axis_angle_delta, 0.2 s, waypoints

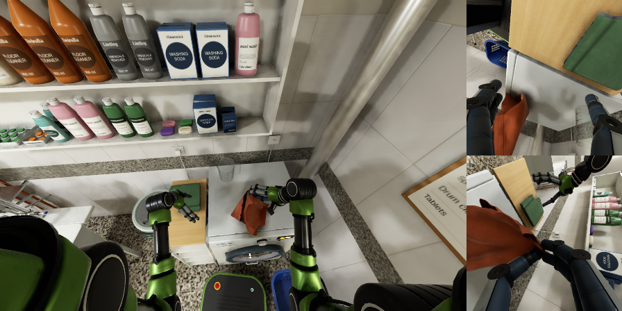R 462 -47 1185, 32 83 -47, 10 46 88, 0, tips 0 -10 144, 12 4 146, -12 3 146. L 435 252 1033, 8 -45 -89, 87 46 -15, 126, tips 0 75 145, 12 -73 146, -12 -74 147. Base. Head 5 48. Camera 111 7 1822, 66 6 -74, 9 -100 0

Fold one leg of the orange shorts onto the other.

right position: -0.4 0.7 1.4; rotation: 0.28 0.16 -0.95 7.4; thumb: 0.0 1.6 -0.8; index: 0.0 -1.5 -0.8; middle: 0.0 -1.2 -0.6
left position: 0.0 0.0 0.0; thumb: 0.0 0.0 0.1; middle: 0.0 0.0 0.0
base: 0.0 0.0 0.0
